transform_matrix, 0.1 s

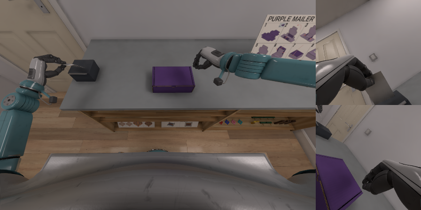R 555 -186 913, 37 20 -91, 79 44 42, 0, tips 15 41 124, 22 51 125, 5 49 125. L 552 447 926, 84 -25 -49, -50 -1 -87, 0, tips 15 -39 123, 21 -50 125, 4 -53 126. Base. Head 0 63. Camera 157 0 1278, 45 0 -89, 0 -100 0
right matrix: -0.485 0.793 0.368 0.555 0.875 0.440 0.204 -0.186 0.000 0.421 -0.907 0.913; gripper: 0.000; thumb: 0.015 0.041 0.124; index: 0.022 0.051 0.125; middle: 0.005 0.049 0.125
left matrix: -0.211 -0.502 0.839 0.552 -0.969 -0.005 -0.247 0.447 0.128 -0.865 -0.485 0.926; gripper: 0.000; thumb: 0.015 -0.039 0.123; index: 0.021 -0.050 0.125; middle: 0.004 -0.053 0.126
base: 0.000 0.000 0.000
head: 0.000 1.101

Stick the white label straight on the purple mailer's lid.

right matrix: -0.484 0.794 0.368 0.555 0.875 0.440 0.204 -0.186 0.000 0.420 -0.907 0.913; thumb: 0.015 0.043 0.123; index: 0.021 0.048 0.125
left matrix: -0.212 -0.499 0.840 0.551 -0.969 -0.005 -0.248 0.447 0.128 -0.867 -0.482 0.934; thumb: 0.016 -0.044 0.122; index: 0.021 -0.046 0.123; middle: 0.005 -0.051 0.125
